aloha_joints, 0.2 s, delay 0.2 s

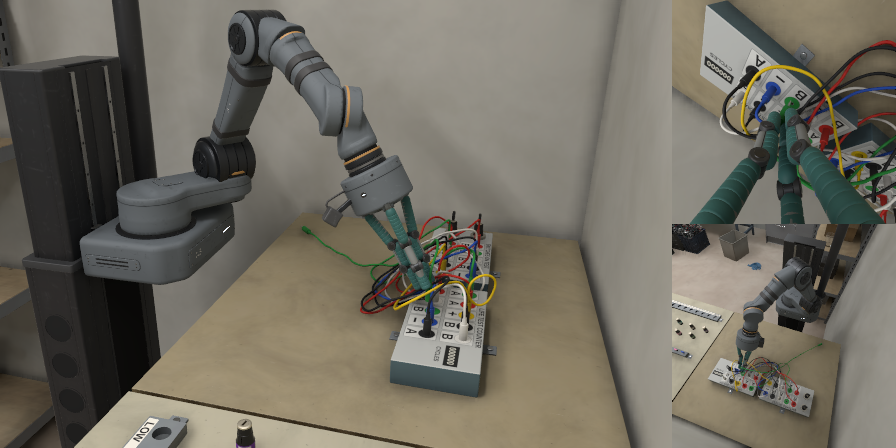R joints -52 87 23 99 13 36 -139, 596 -113 915, 49 -10 -87, -84 19 -50, 8. Torso joints 640. Base. Camera 668 -973 1340, -23 90 -36, 97 24 1
[-0.913, 1.526, 0.407, 1.735, 0.235, 0.636, -2.424, 0.06, 0.640, 0.000, 0.000, 0.000]

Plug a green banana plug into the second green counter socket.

[-0.916, 1.510, 0.430, 1.729, 0.239, 0.611, -2.399, 0.00, 0.640, 0.000, 0.000, 0.000]
